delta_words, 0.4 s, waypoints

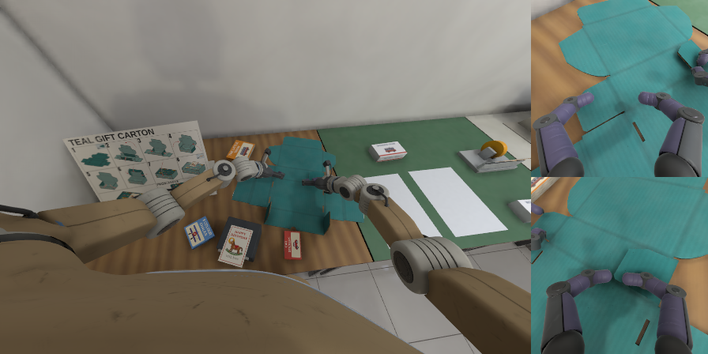R 195 648 438, -34 71 61, 93 19 30, 13, tips 0 -18 129, 0 11 125. L 39 629 478, 49 70 52, 78 -9 -61, 61, tips 0 34 131, 0 -44 136. Base. Head 14 55. Camera 658, 0 82 57, 100 0 0

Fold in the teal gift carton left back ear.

R left 1 down 7 near 4 tipnear 1 open 16t500500500i500516511 L left 55 down 15 away 7 tipnear 9 ccw 12 close 15t500497500i500516496 B500500500
